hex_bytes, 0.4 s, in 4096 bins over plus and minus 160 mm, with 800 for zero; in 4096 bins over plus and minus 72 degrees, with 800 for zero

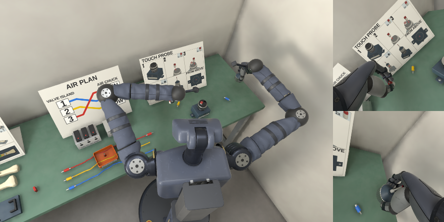R 499 988 903, 0 100 0, 19 0 98, 48, tips 15 16 124, 21 80 125, 4 79 125, -13 74 122, -28 76 109. L 78 993 716, 0 100 0, 28 0 -96, 5, tips 15 -35 124, 23 -54 125, 6 -57 125, -10 -43 56, -22 -42 51. Base. Camera 1170, 5 84 54, 100 -5 0

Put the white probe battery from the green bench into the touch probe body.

800800800800800800A64800800800800800800800800800800800800800800800CD68697EA7FE804789FFF800800800800800800800800800800800800800800800800800800
